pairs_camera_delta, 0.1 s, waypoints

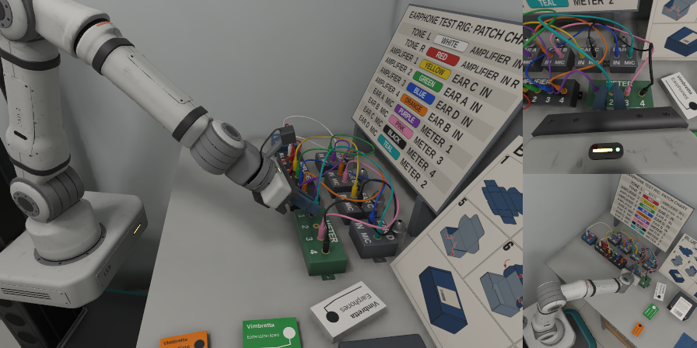R 97 60 635, 75 46 47, 21 51 -84, 10. Camera 1281, -1 -85 -53

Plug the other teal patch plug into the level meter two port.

position x=+4 y=+4 z=+5 rotation rx=+0.1 ry=+0.1 rz=+0.1 grip=-10
